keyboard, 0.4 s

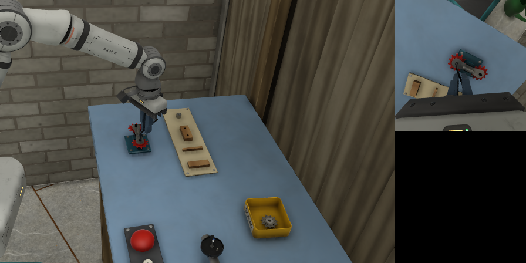R -64 831 1063, -1 100 2, -73 -2 68, 7. Camera 910, 7 61 79, 99 -11 0

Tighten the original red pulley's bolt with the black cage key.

> d7 r1 s12 e24 x7
